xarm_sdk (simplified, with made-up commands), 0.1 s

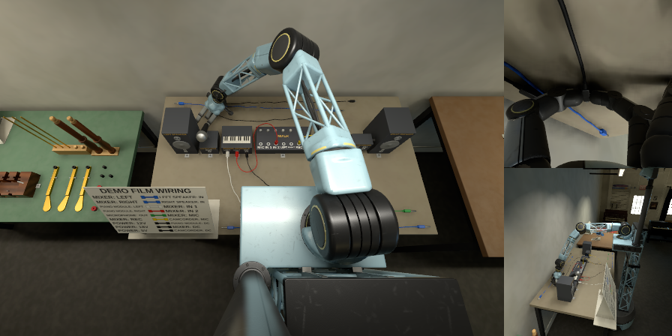R 767 428 4, 15 31 -94, -82 58 5, 8, tips 0 -19 156, 30 124 157, 0 12 159, -30 123 159. Base. Head 0 69. Camera -4 203 1113, 36 0 -93, 0 -100 0
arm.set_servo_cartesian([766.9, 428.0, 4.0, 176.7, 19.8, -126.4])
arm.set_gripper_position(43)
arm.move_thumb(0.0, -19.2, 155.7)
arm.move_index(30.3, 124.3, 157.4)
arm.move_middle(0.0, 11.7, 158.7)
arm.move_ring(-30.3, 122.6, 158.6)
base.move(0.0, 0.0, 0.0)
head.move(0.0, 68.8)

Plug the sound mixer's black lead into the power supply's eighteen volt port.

arm.set_servo_cartesian([765.7, 428.3, 1.7, 176.4, 19.8, -126.6])
arm.set_gripper_position(0)
arm.move_thumb(0.0, -2.7, 147.1)
arm.move_index(30.3, 115.5, 165.3)
arm.move_middle(0.0, -12.9, 140.9)
arm.move_ring(-30.3, 115.2, 164.6)
head.move(0.0, 68.6)
